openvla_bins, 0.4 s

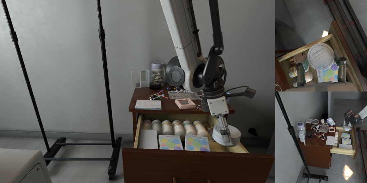R 312 154 510, 35 91 21, -35 34 -88, 80. Base. Camera 441, -3 -94 -35

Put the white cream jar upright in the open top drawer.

128 157 138 128 128 128 143 128 128 128
